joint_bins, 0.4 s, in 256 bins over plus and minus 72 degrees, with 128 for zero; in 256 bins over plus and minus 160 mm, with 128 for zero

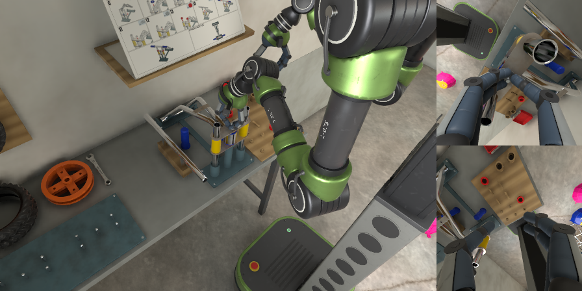R joints -6 -3 122 30 -92 137, 455 -127 304, 0 0 -100, -54 -84 0, 48, tips 0 -33 145, 12 32 146, -12 32 146. L joints -27 -14 120 -30 -80 -132, 397 120 230, -1 0 -100, 92 40 -1, 2, tips 0 11 145, 12 -5 145, -12 -10 147. Torso joints 833. Base. Camera -62 656 960, 44 -46 -77, -69 -72 4

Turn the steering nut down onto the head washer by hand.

128 128 128 128 128 128 98 128 128 128 128 128 128 128 128 128 132 127 129 142 135 105 8 128 136 131 128 124 129 128 119 131 128 128 128 128
